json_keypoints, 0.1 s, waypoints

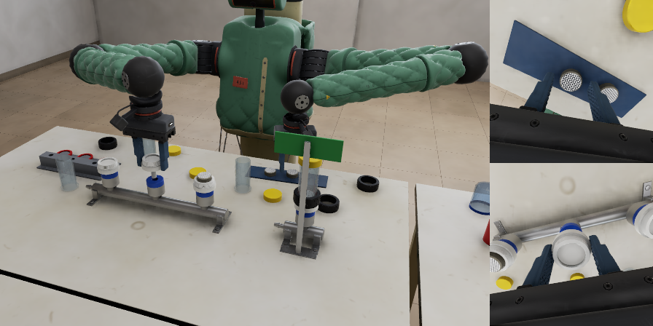R 903 2 134, 0 0 -100, 0 -100 0, 52. L 633 284 33, 0 0 -100, 34 -94 0, 50. Base. Camera 1670 494 612, -83 -28 -48, -33 95 1
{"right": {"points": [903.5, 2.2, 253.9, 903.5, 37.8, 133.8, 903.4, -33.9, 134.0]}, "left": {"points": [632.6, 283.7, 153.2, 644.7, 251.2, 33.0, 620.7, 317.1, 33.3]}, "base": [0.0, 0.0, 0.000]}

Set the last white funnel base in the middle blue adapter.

{"right": {"points": [902.9, 2.6, 225.1, 902.7, 32.2, 105.1, 902.7, -27.4, 105.2]}, "left": {"points": [631.6, 283.0, 142.3, 643.7, 250.6, 22.1, 619.4, 316.5, 22.4]}}
